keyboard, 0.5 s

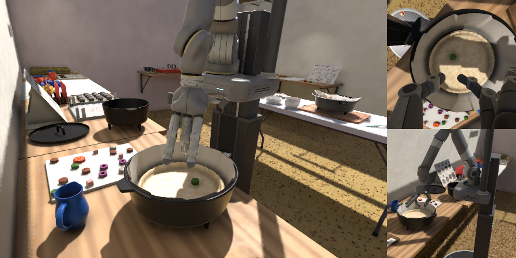R -2 272 580, -1 100 -3, -19 -3 -98, 27, tips 0 -26 175, 30 122 160, 0 24 178, -30 120 161. Base. Camera 439, 2 35 94, 100 -5 0

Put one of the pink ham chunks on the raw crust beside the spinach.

> a91 r12 w66 q10 ring 0 -2 2
